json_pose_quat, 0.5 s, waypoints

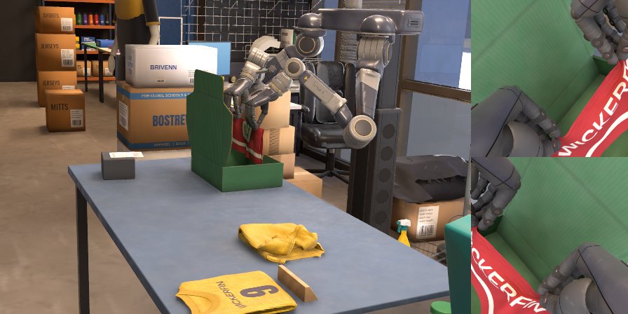R 458 -67 1015, 3 8 -100, 94 33 5, 0, tips 13 41 124, 21 50 126, 3 51 123, -12 47 121, -28 49 109. L 460 79 1006, 3 -7 -100, -93 36 -5, 0, tips 14 -39 124, 21 -51 126, 3 -48 126, -13 -47 122, -28 -49 109. Base. Camera 1394 1915 1385, -41 -88 -23, -91 42 3
{"right": {"position": [0.458, -0.067, 1.015], "rotation": [0.010, -0.578, -0.815, -0.040], "gripper": 0.000, "thumb": [0.013, 0.041, 0.124], "index": [0.021, 0.050, 0.126], "middle": [0.003, 0.051, 0.123], "ring": [-0.012, 0.047, 0.121], "little": [-0.028, 0.049, 0.109]}, "left": {"position": [0.460, 0.079, 1.006], "rotation": [0.009, 0.566, -0.824, 0.036], "gripper": 0.000, "thumb": [0.014, -0.039, 0.124], "index": [0.021, -0.051, 0.126], "middle": [0.003, -0.048, 0.126], "ring": [-0.013, -0.047, 0.122], "little": [-0.028, -0.049, 0.109]}, "base": [0.000, 0.000, 0.000]}

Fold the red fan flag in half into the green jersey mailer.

{"right": {"position": [0.461, -0.066, 0.975], "rotation": [0.017, -0.584, -0.810, -0.044], "thumb": [0.020, 0.077, 0.104], "index": [0.019, 0.028, 0.114], "middle": [0.004, 0.043, 0.119]}, "left": {"position": [0.462, 0.081, 0.968], "rotation": [0.005, 0.565, -0.825, 0.032], "thumb": [0.020, -0.077, 0.103], "index": [0.019, -0.027, 0.114], "middle": [0.005, -0.037, 0.120]}}
